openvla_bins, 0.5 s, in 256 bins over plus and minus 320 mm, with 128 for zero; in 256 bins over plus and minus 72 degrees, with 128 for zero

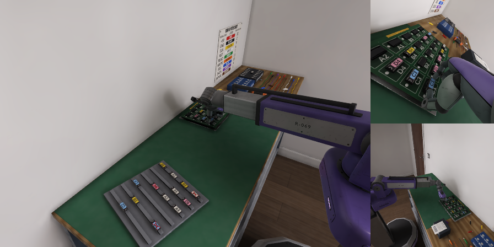R 142 -16 1154, -6 81 59, 54 -47 70, 10, tips 17 25 105, 18 69 105, 7 32 70, -8 29 64, -17 31 57. Base. Camera 654, 2 -83 -55

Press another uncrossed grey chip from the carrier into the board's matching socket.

128 129 128 128 128 129 0 128 128 128 128 128 128 128 128 128 128 128 128 128 128 128 128 128 128
